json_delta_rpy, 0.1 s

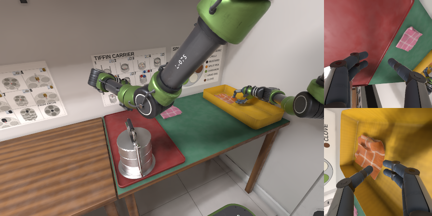R 582 -408 55, 70 0 -71, -66 -38 -65, 22, tips 0 -20 146, 12 19 147, -12 19 147. L 629 331 173, 1 -37 -93, 34 -87 35, 45, tips 0 32 146, 12 -30 147, -12 -30 147. Base. Camera -114 466 570, 80 -33 -50, -40 -92 -4

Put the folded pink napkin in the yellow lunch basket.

{"right": {"position": {"x": -0.3, "y": 0.1, "z": -0.1}, "grip": 0.17}}
